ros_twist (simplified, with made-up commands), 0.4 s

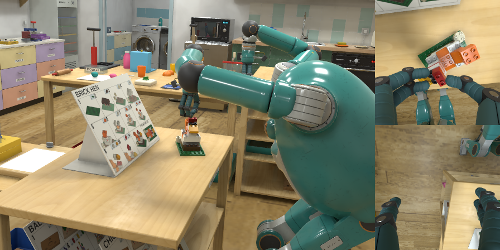R 248 -461 944, 0 1 -100, 0 100 1, 126, tips 0 -75 146, 12 74 147, -12 74 147. L 449 -143 858, 0 -1 -100, -30 -95 1, 24, tips 0 21 130, 12 -20 130, -12 -20 130. Base. Camera 286 1335 1251, 11 -95 -28, -99 -13 5

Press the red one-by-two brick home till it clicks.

right_twist: {linear: {x: 0.000, y: 0.000, z: 0.000}, angular: {x: 0.00, y: 0.00, z: 0.00}}
right_gripper: {position: 0.126}
right_thumb: {thumb_x: 0.000, thumb_y: 0.000, thumb_z: 0.000}
right_index: {index_x: 0.000, index_y: 0.000, index_z: 0.000}
right_middle: {middle_x: 0.000, middle_y: 0.000, middle_z: 0.000}
left_twist: {linear: {x: 0.017, y: 0.004, z: 0.000}, angular: {x: 0.03, y: -0.01, z: -1.43}}
left_gripper: {position: 0.024}
left_thumb: {thumb_x: 0.000, thumb_y: 0.000, thumb_z: 0.000}
left_index: {index_x: 0.000, index_y: 0.000, index_z: 0.000}
left_middle: {middle_x: 0.000, middle_y: 0.000, middle_z: 0.000}
cmd_vel: {linear: {x: 0.000, y: 0.000}, angular: {z: 0.000}}
